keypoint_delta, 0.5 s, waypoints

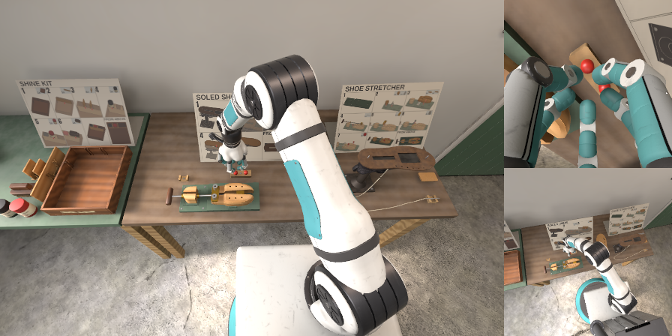R -69 838 549, 0 100 0, 100 0 4, 27, tips 0 -22 147, 20 -7 147, 13 17 147, -13 17 146, -20 -7 147. Base. Camera 917, 0 84 54, 100 0 0

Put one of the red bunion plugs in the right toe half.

R500551498497499500506499500t500500500i501500500m501501500r499501500l500500500 B500500500
